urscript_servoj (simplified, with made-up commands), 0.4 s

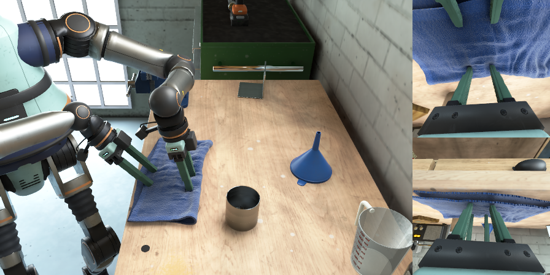R joints 80 -9 -99 90 -138 60 -112, 398 231 23, 45 50 -74, -73 68 1, 40. L joints 56 50 -53 103 58 -104 88, 469 306 19, 15 17 -98, -73 68 0, 40. Torso joints 337. Camera 1048 -87 652, -64 49 -58, 60 80 0
right: servoj([1.4006, -0.1653, -1.7347, 1.5784, -2.4147, 1.0494, -1.9628])
right: rq_move(128)
left: servoj([0.9766, 0.8769, -0.9268, 1.8041, 1.0145, -1.8086, 1.5386])
left: rq_move(126)
set_torso([0.337])

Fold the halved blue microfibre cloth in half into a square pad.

right: servoj([1.4109, -0.1644, -1.7268, 1.5812, -2.4015, 1.0530, -1.9680])
left: servoj([0.9795, 0.8747, -0.9256, 1.8019, 1.0186, -1.8151, 1.5363])
